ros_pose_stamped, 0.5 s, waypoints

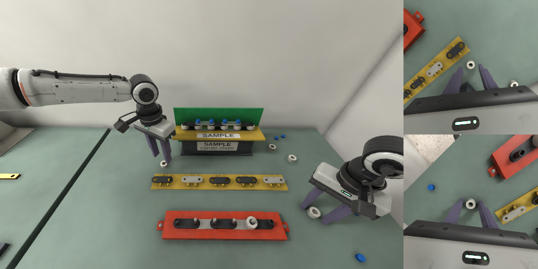R 359 -308 15, 0 0 -100, 64 77 0, 48. L 484 191 59, 0 0 -100, 41 91 0, 48. Base. Camera 153 9 485, 73 8 -68, 11 -99 0
right_pose: {position: {x: 0.3594, y: -0.3081, z: 0.0151}, orientation: {x: 0.338, y: 0.941, z: -0.001, w: 0.000}}
right_gripper: {position: 0.0479}
left_pose: {position: {x: 0.4835, y: 0.1906, z: 0.0587}, orientation: {x: -0.210, y: -0.978, z: 0.000, w: 0.000}}
left_gripper: {position: 0.0482}
base: {forward: 0.0000, left: 0.0000, turn_left: 0.000}

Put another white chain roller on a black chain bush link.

right_pose: {position: {x: 0.3595, y: -0.3080, z: 0.0154}, orientation: {x: 0.334, y: 0.943, z: -0.002, w: 0.001}}
right_gripper: {position: 0.0149}
base: {forward: -0.0003, left: 0.0000, turn_left: 0.000}
